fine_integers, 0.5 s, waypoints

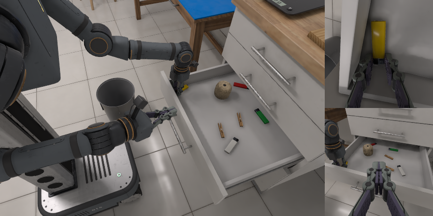R 382 -157 725, 91 26 -31, 28 -96 0, 0. L 526 107 482, -6 1 -100, 29 -96 -3, 22. Camera 240 -480 1235, 20 55 -81, 94 -34 0
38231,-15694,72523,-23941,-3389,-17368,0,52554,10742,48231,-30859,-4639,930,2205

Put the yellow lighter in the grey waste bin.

38218,-15702,72525,-23940,-3387,-17370,0,52369,11755,58627,-31188,-4613,2039,1631
